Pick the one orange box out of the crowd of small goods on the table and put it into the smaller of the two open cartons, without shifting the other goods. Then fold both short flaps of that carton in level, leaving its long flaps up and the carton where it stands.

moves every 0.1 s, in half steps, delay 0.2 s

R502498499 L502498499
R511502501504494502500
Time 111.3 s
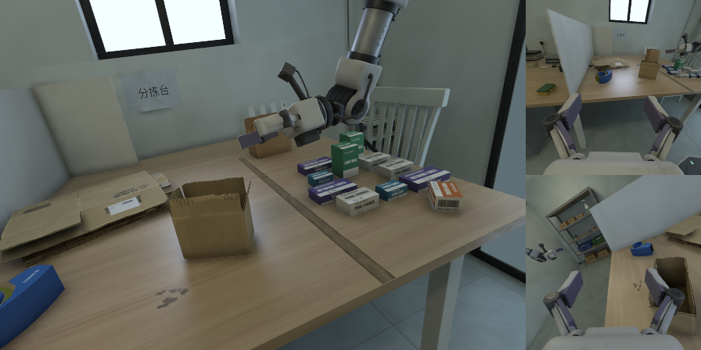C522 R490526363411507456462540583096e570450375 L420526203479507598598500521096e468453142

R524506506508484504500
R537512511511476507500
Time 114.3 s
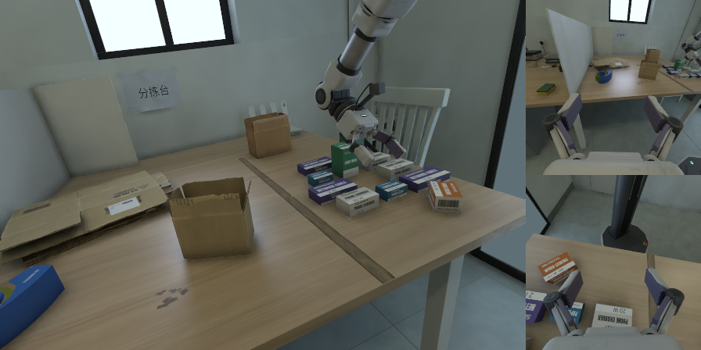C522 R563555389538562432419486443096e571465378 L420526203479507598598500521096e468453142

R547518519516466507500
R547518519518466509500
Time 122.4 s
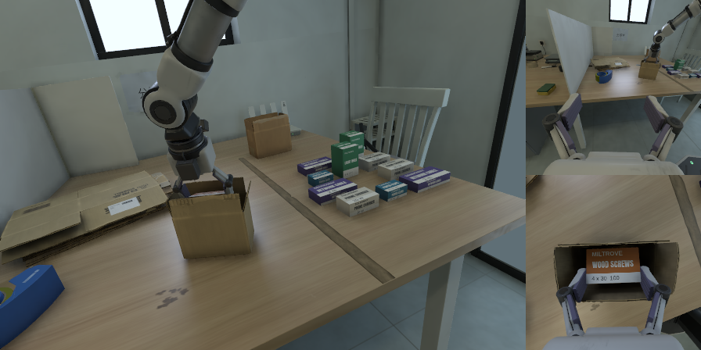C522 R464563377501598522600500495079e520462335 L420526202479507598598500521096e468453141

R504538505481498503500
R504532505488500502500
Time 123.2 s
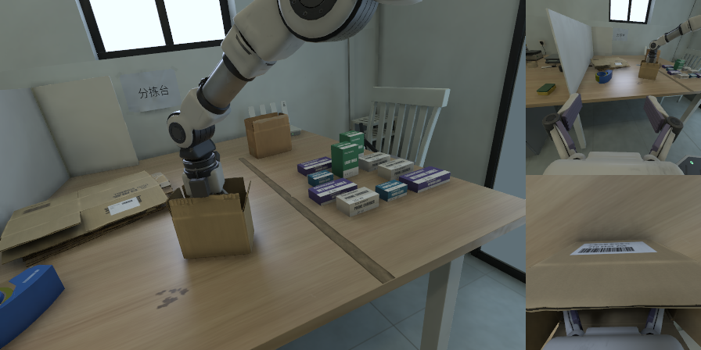C522 R464576379500600505600500496079e523483339 L420526202479507598598500521096e468453141

hold
R504500499501500502508
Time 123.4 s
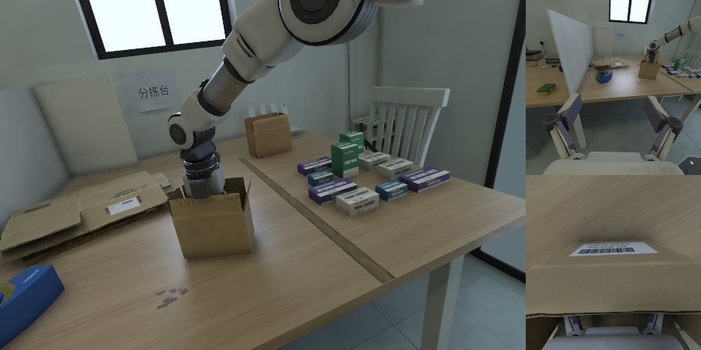C522 R464576379500600505600500496079e523483339 L420526202479507598598500521096e468453141

hold
hold
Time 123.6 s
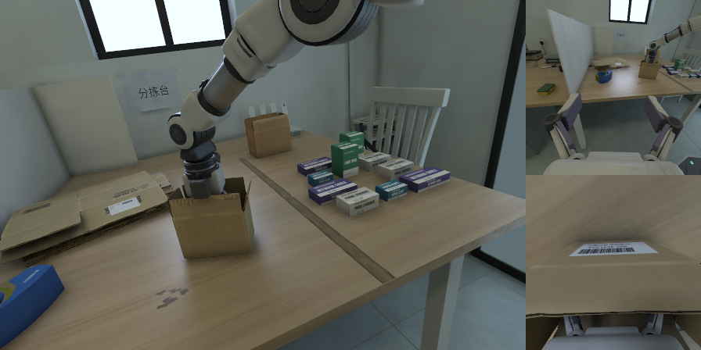C522 R464576379500600505600501496083e523483339 L420526202479507598598500521096e468453141

R504500499500500500500
R504494502504500499500
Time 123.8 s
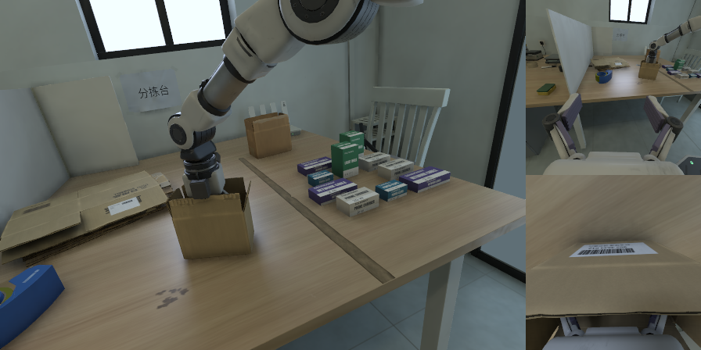C522 R464576379500600505600501496087e523483339 L420526202479507598598500521096e468453141

R504482505513500500500
R505470506523500499500
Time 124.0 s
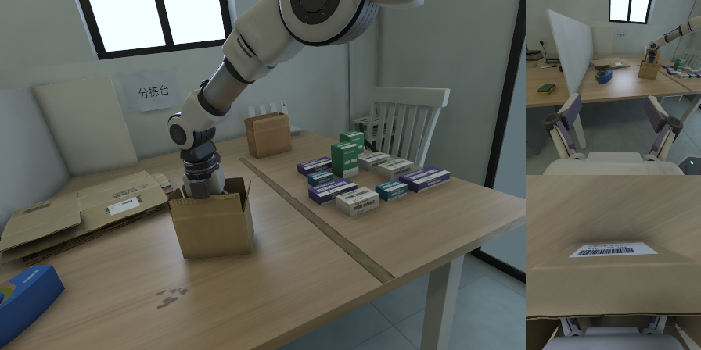C522 R464576379500600508600500495087e523483339 L420526202479507598598500521096e468453141

R505462506528502500500
R505458503533502499500
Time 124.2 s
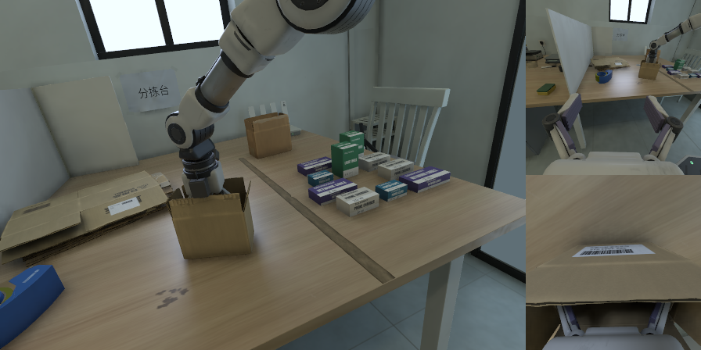C522 R464573380500599514600500496087e522476338 L420526203479507598598500521096e468453141

R504460502533500499500
R503464500532500497500
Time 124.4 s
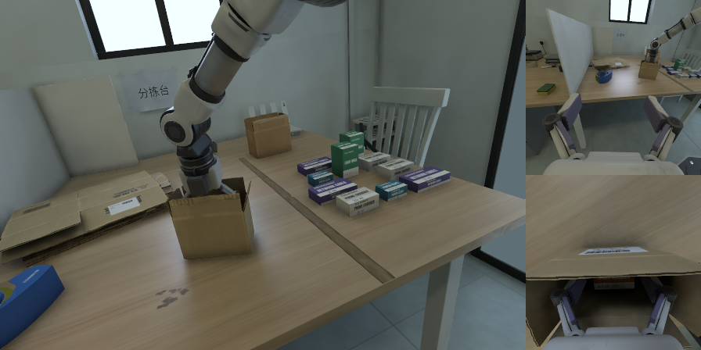C522 R464569380501597526600501495087e520469336 L420526202479507598598500521096e468453141

R503468500533500496500
R503470497533500496500
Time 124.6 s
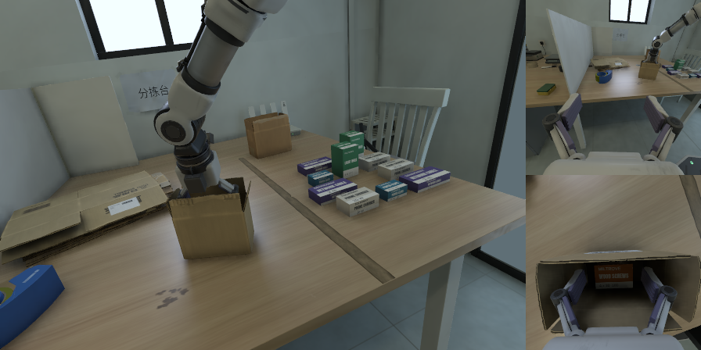C522 R464565380501593537600501495087e519464333 L420526202479507598598500521096e468453141

R503470495533500499500
R503474495528500500500
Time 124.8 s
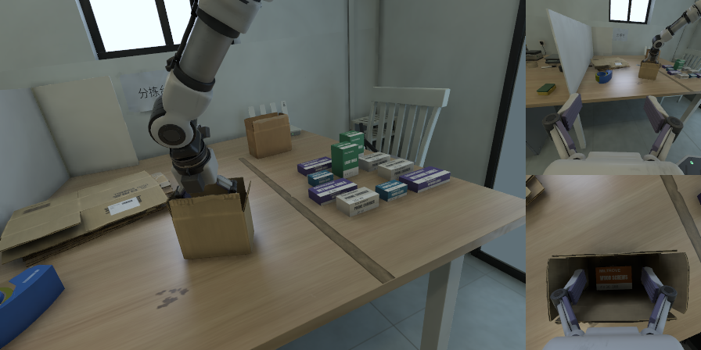C522 R464562380502587549600500495087e517462329 L420526202479507598598500521096e468453141

R503482497522500498500
R503488500514500499500
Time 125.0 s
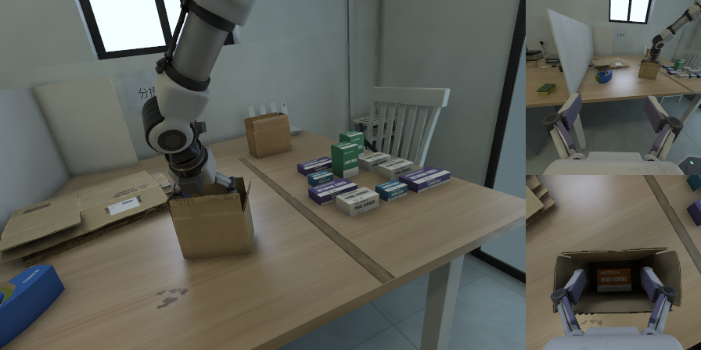C522 R464559379502582558600501496087e516460326 L420526202479507598598500521096e468453141

hold
hold
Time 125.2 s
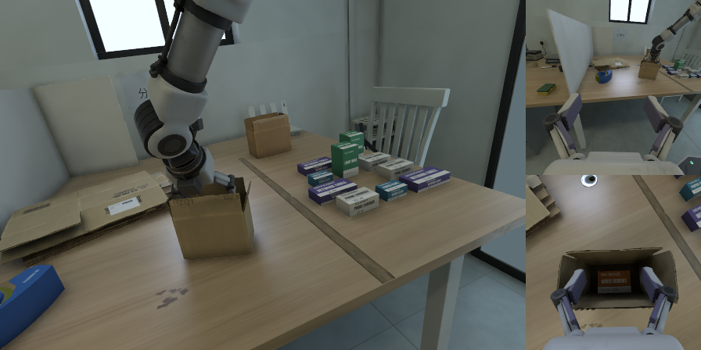C522 R464558379502578562600500496087e516460324 L420526202479507598598500521096e468453141

hold
hold
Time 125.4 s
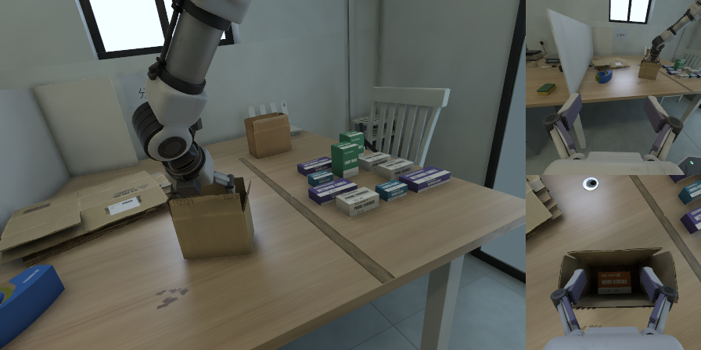C522 R464558379502578563600500496087e516460324 L420526202479507598598500521096e468453141

hold
hold
R505500503
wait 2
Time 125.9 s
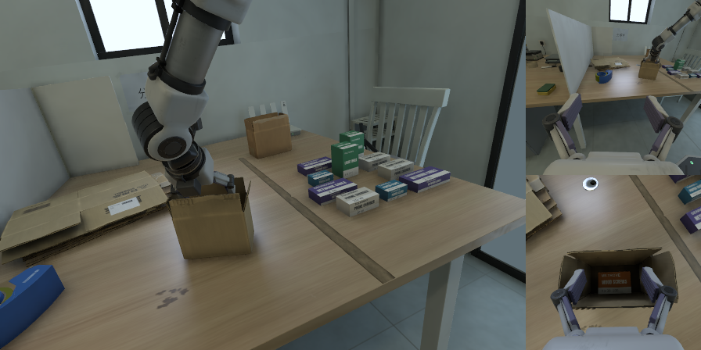C522 R464558380502578563600500496087e516460324 L420526202479507598598500521096e468453141

hold
R502496490
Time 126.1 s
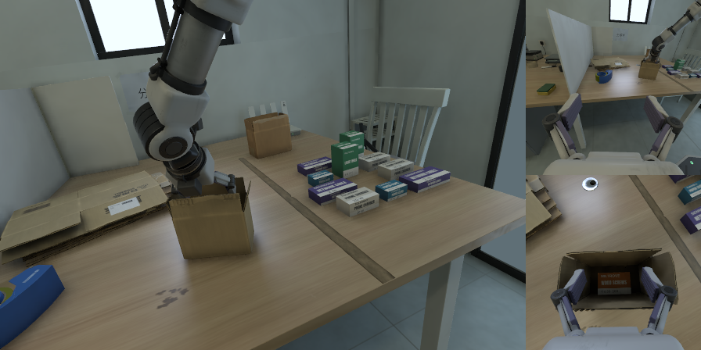C522 R464558380502578563600500496087e516460324 L420526202479507598598500521096e468453141

R502496480
R503496479
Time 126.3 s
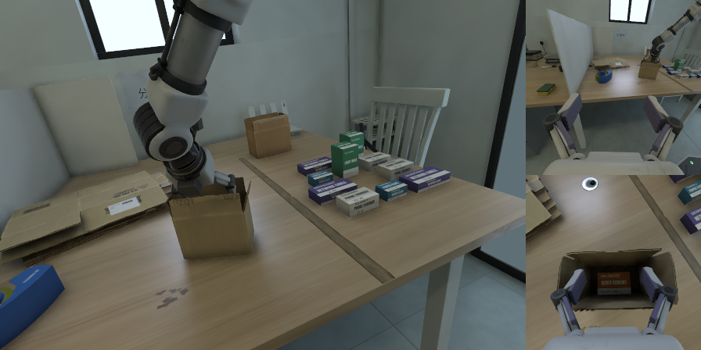C522 R464558378502578563600500496087e515459324 L420526202479507598598500521096e468453141

R503498482497500500500
R504498489
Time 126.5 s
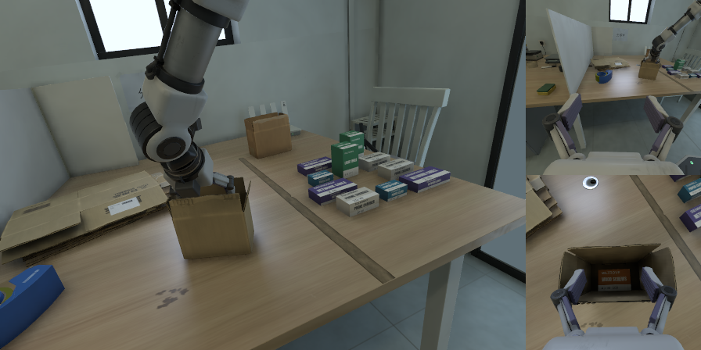C522 R464557376502578563600500496087e515458322 L420526202479507598598500521096e468453141

R503496500
R499480514
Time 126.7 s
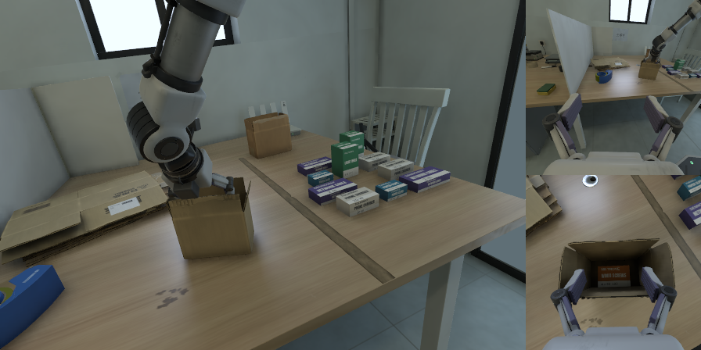C522 R464557375502578562600500496087e515458322 L420526202479507598598500521096e468453141

R493464526
R482460528
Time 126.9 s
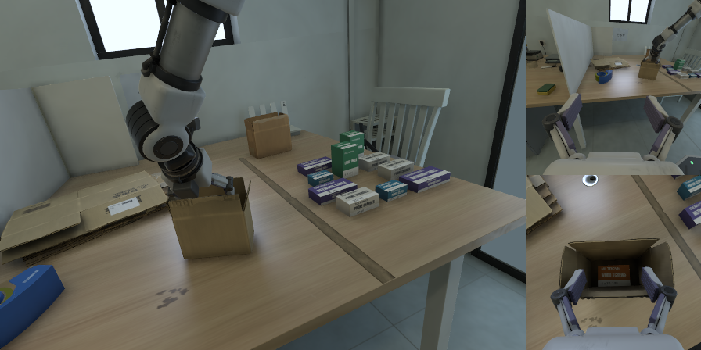C522 R463555377503578562600500496087e515457322 L420526202479507598598500521096e468453141

R468468524
R459488516
